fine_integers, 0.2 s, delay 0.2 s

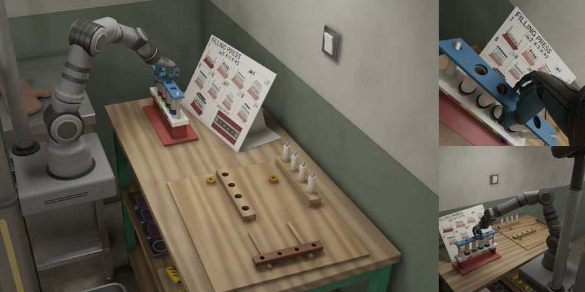R 462 281 177, 0 3 -100, 100 -1 0, 23, tips 13 15 91, 14 62 92, 5 38 52. Base. Camera -38 -1507 1085, 31 78 -54, 93 -37 0
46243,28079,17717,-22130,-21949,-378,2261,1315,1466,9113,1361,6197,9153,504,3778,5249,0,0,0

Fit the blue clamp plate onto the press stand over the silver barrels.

46229,28103,17699,-22115,-21941,-407,2770,1217,1059,9135,1243,6561,9177,504,3780,5240,-9,12,-1
